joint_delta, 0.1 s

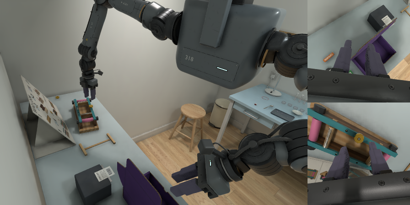R joints -23 109 -51 100 -14 8 86, 176 -642 153, 0 0 -100, -24 97 0, 40. L joints 35 62 -41 127 -57 -11 -106, 446 149 349, 35 -61 -71, -86 -50 0, 30. Torso joints 721. Base. Camera 745 262 765, -69 -50 -52, -64 76 10

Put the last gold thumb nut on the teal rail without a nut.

R505516489510508506506500 L499500500500501500499500 B500500500
